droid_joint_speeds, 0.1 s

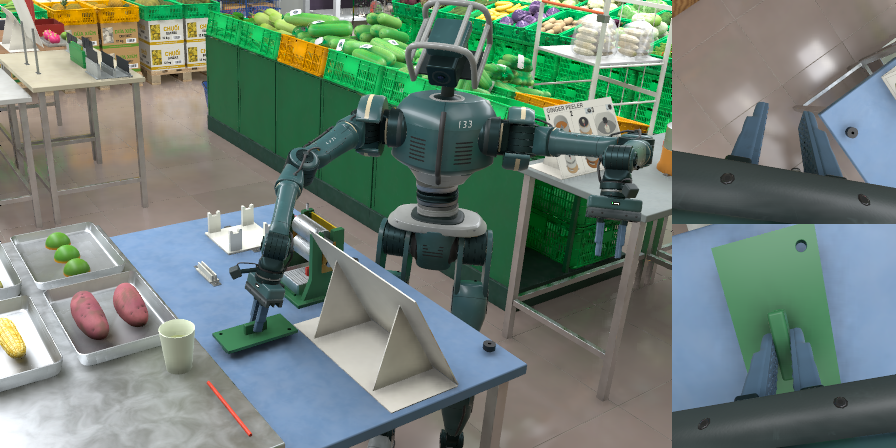R joints 81 27 -112 35 -86 60 58, 650 -379 898, 18 -19 -96, -70 -71 1, 14. L joints 106 65 -94 85 -92 77 18, 567 416 1165, 43 -1 -90, -4 -100 -1, 31. Torso joints 480. Base. Camera 2154 123 1861, -90 -18 -40, -21 98 3

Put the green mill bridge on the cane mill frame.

[0.11, 0.04, 0.01, 0.07, 0.00, 0.11, 0.00, 1.00, -0.01, -0.02, 0.00, -0.03, 0.00, 0.00, 0.00, 0.72, -0.001, 0.000, 0.000, 0.00]
